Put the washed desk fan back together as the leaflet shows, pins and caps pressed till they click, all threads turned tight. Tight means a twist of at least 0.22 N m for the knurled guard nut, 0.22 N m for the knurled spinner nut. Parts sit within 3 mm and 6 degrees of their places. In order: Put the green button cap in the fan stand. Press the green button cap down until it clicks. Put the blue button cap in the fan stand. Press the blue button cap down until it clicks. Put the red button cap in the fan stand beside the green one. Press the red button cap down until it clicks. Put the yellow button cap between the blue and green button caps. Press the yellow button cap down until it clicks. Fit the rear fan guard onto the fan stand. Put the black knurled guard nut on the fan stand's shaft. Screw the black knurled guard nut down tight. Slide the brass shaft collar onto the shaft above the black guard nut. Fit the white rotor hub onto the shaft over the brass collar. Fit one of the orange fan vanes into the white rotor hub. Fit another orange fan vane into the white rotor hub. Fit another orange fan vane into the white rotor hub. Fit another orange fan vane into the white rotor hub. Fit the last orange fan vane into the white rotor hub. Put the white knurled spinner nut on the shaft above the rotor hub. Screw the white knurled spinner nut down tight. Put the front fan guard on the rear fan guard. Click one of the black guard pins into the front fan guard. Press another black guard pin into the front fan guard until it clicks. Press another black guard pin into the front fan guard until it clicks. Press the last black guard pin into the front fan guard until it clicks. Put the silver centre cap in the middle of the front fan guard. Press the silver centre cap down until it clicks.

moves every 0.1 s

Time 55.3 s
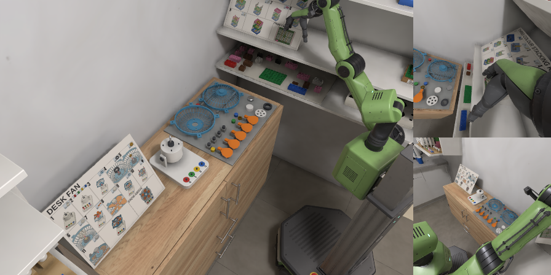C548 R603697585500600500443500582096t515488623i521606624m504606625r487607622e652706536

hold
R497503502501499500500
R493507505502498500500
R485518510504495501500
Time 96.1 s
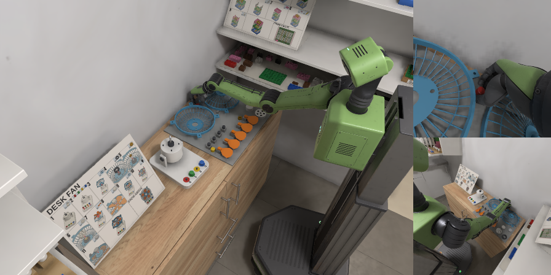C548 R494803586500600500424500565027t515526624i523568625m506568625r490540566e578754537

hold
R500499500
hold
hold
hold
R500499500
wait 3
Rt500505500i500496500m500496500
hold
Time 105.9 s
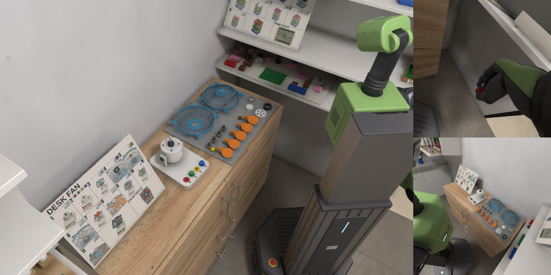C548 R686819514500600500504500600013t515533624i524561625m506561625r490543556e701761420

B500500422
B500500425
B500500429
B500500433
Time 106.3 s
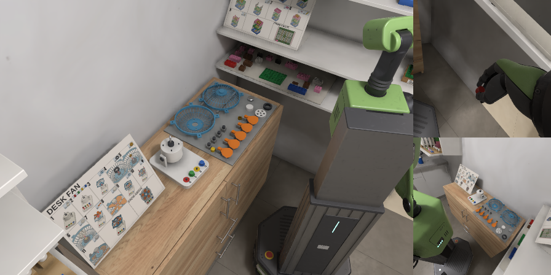C548 R699819502500600500526500597013t515533624i524561625m506561625r490543556e693761407

B500500438
B500500443
B500500448
B500500454
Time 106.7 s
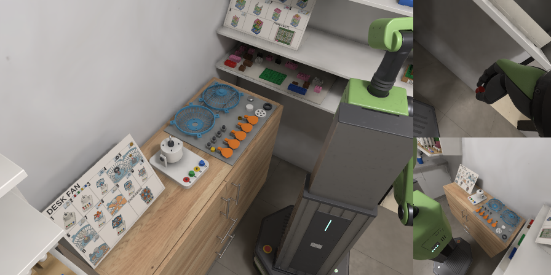C548 R707819491500600500541500591013t515533624i524561625m506561625r490543556e684761398

B500500460
B500500466
B500500472
B500500479
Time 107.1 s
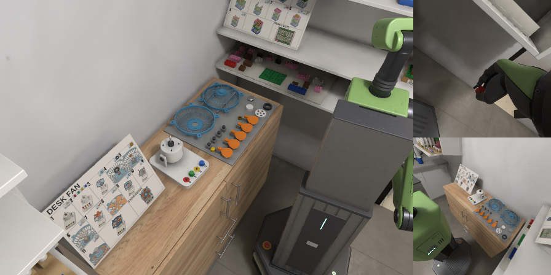C548 R710819485500600500550500587013t515533624i524561625m506561625r490543556e679761394

R500500501 B500500485
B500500491
B499500497
B494500500
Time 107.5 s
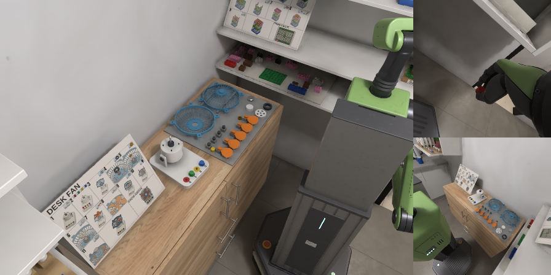C548 R711819483500600500552500586013t515533624i524561625m506561625r490543556e677761393

B486500501
B477500501
B469500501
R499499499 B462500500
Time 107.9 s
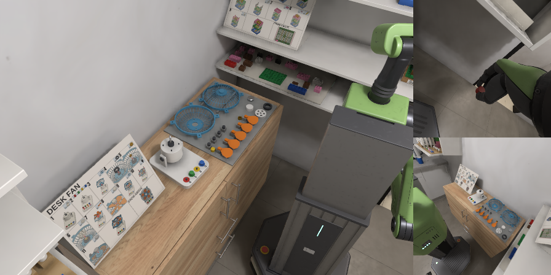C548 R706819474500600499552501586013t515533624i524561625m506561625r490543556e673761385

B455500500
B449500500
B443500500
B438500500
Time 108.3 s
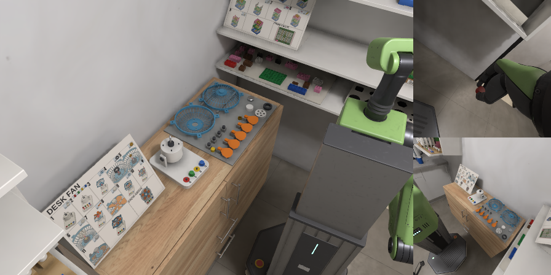C548 R697819457500600499552501586013t515533624i524561625m506561625r490543556e663761366

B434500500
B432500500
B429500500
B427500500
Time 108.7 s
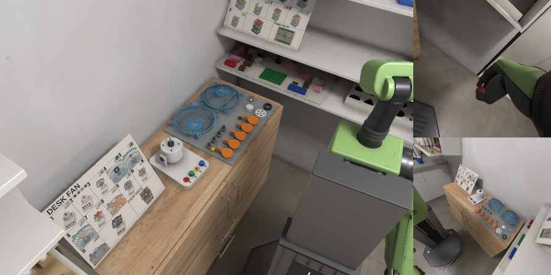C548 R684819431500600500552500586013t515533624i524561625m506561625r490543556e650761341

B427500500
B427500500
R500500500500500500500 B429500500
B431500500
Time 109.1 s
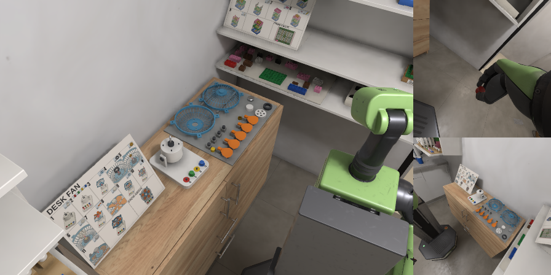C548 R668819400500600500552500586013t515533624i524561625m506561625r490543556e636761313

Ri498491497 B434500499
B438500500
B443500500
B448500500
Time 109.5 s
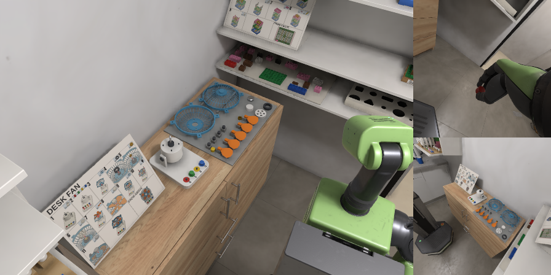C548 R656819377500600500552500586013t515533624i524561625m506561625r490543556e624761289

B455500500
B462500500
B469500500
B477500500
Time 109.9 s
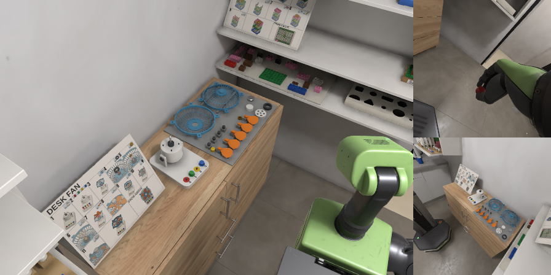C548 R649819364500600500552500586013t515533624i524561625m506561625r490543556e616761274

B485500500
hold
B498500502
B500500507
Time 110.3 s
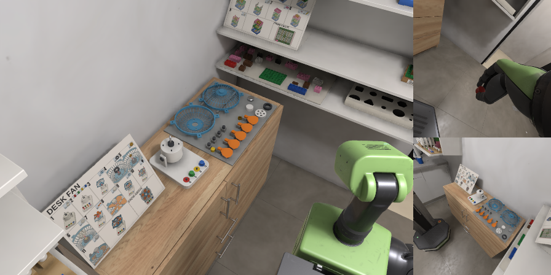C548 R648819361500600500551500586013t515533624i524561625m506561625r490543556e614761271

B500500514
B501500522
B500500528
R500500501 B500500534
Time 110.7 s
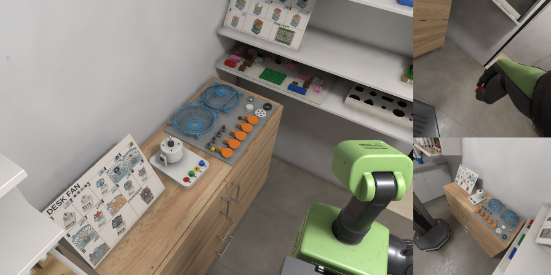C548 R646819367500600500545500589013t515533624i524561625m506561625r490543556e617761273

B500500540
B500500546
B500500551
R499500501 B500500556
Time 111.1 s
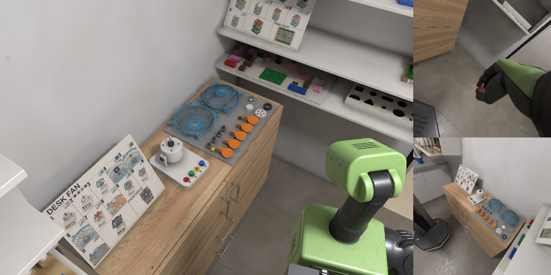C548 R640819376500600500533500595013t515533624i524561625m506561625r490543556e624761279

B500500561
B500500566
R500500500 B500500570
B500500574
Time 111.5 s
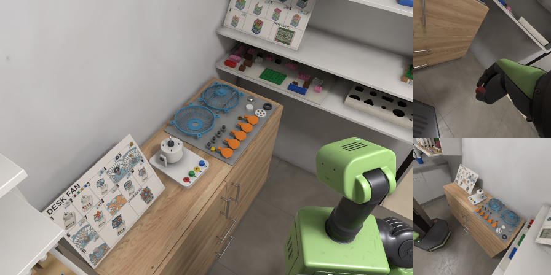C548 R629819388500600500513500599013t515533624i524561625m506561625r490543556e632761290

B500500577
B500500580
B500500583
B500500584
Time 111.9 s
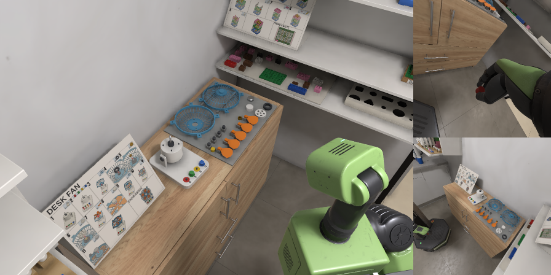C548 R614819399500600500490500599013t515533624i524561625m506561625r490543556e640761304

B500500586
B500500588
B500500588
B500500588
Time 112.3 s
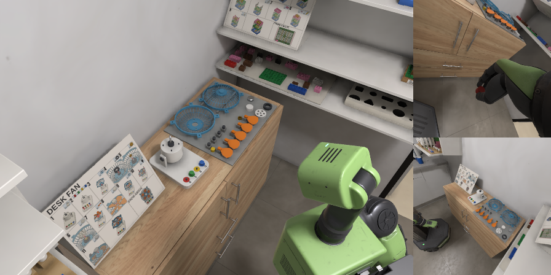C548 R594819407500600500465500594013t515533624i524561625m506561625r490543556e644761321

B500500588
B500500586
B500500585
B500500583
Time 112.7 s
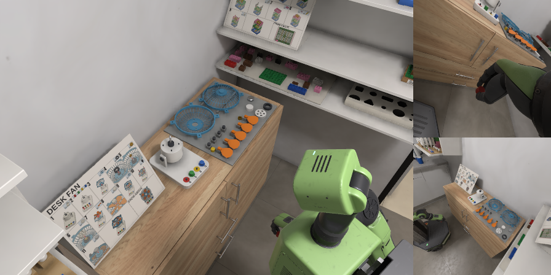C548 R574819409500600500442500582013t515533624i524561625m506561625r490543556e644761339

B500500581
B500500578
B500500574
B500500571
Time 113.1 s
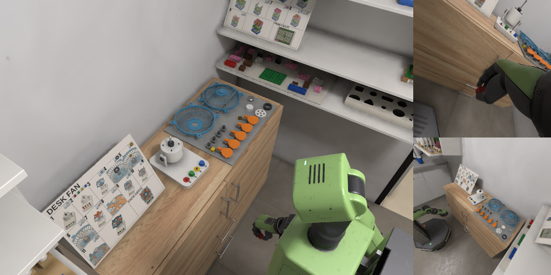C548 R556819407500600500425500567013t515533624i524561625m506561625r490543556e640761355

B500500567
B500500562
B500500556
B500500552
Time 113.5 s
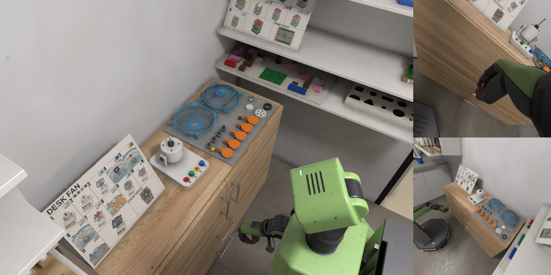C548 R543819402500600500415500552013t515533624i524561625m506561625r490543556e634761366

B500500546
B500500541
B500500535
B500500528
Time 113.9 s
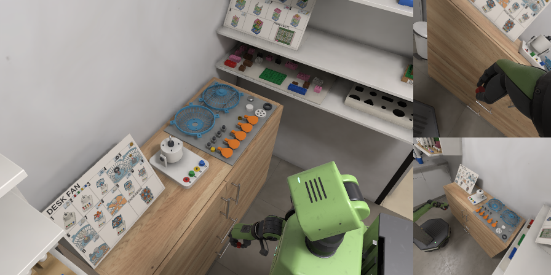C548 R534819398500600500409500542013t515533624i524561625m506561625r490543556e629761373

B500500521
R501500500 B500500515
Rt500514496i498490497m501495499 B500500509
hold
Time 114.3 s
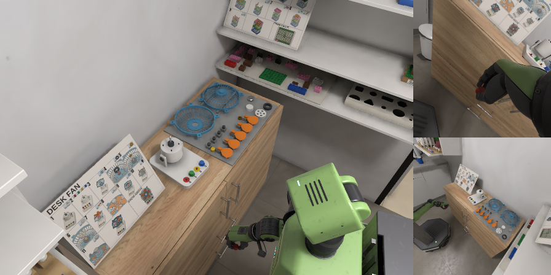C548 R532819396500600500408500538013t515533624i524560625m506561625r490543556e627761376

hold
hold
R496495504500502499500t503515496
R490489511500504499500
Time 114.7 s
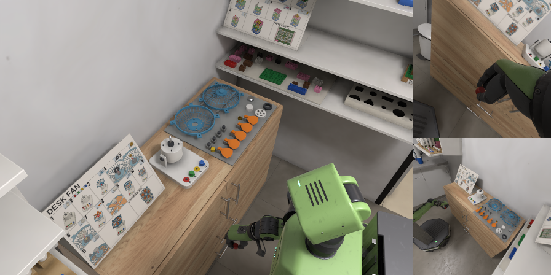C548 R531818398501600500408501540013t513533624i524560625m507562626r490543556e626761377

R478486523500508498500
R468486535500513497500
R462482544500518496500t504515495m500494497
R461478548500520497500
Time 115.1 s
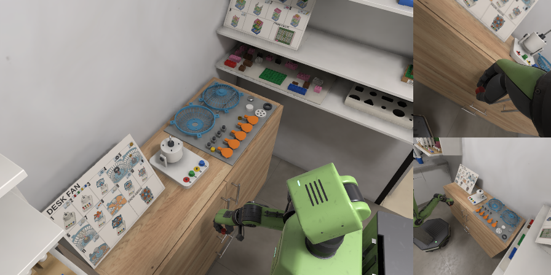C548 R518811413505600498419505558013t514533625i524560626m507562625r490543556e612769389

R463472549501521498500
R467466548502522499500
R471460547502523500500
R474458547502524501500
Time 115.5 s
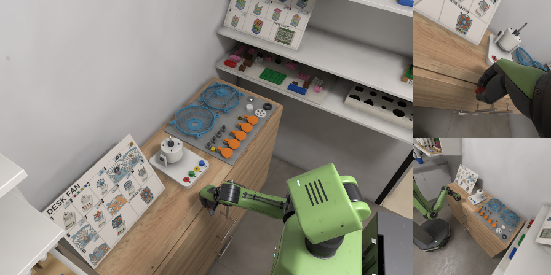C548 R504797432505600498442504581013t514532624i524560626m507561625r490543556e589773406

R475458547502523502500
R475463547502522503500
R470478549502516503500
R465495550501509502500
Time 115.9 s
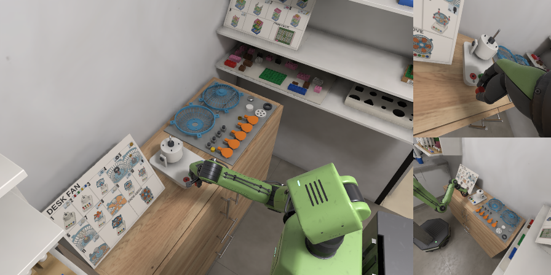C548 R494785450501600499465501594013t514532624i524560626m507561625r490543556e569768419

R467511542
R473519532501498501500
R484519518501496501500t504515495
R493515508501496501500
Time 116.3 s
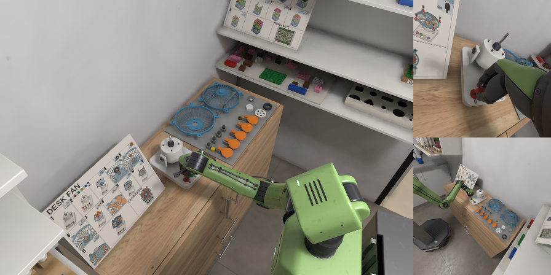C548 R482791464500600499465501594013t515532624i524560626m507561625r490543556e559765421

R499509502
hold
hold
hold
hold
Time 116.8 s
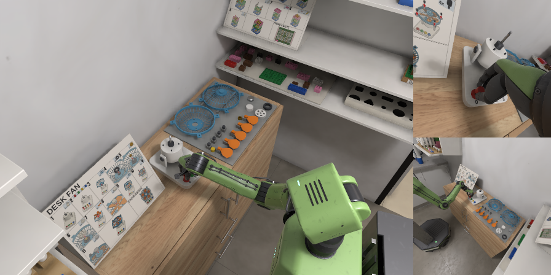C548 R482792464500600500464500593013t516532624i524560626m507561625r490543556e559766421

R500502499
R501505499
R501506499500499501500
R501506500
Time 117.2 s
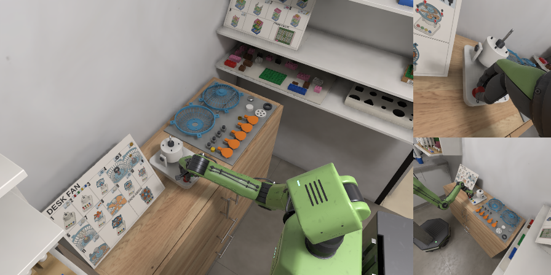C548 R482794464499600500463500593013t516532624i524560626m507561625r490543556e560766421

R500506500
R500505500500499500500
R500503500
R500501500
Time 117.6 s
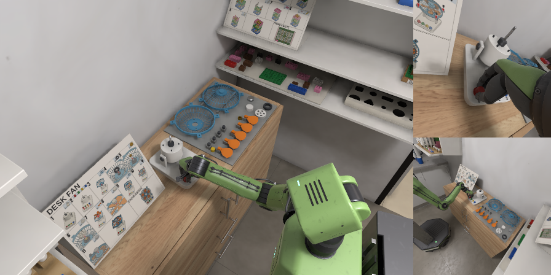C548 R482796464499600500462499593013t516532624i524560626m507561625r490543556e561767420

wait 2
Rt501508498i499495498m499497499
Rt500499500i500499500m500499500
R500500500t500498500i500501500m500502500
Rt500498500i500503500m501503500
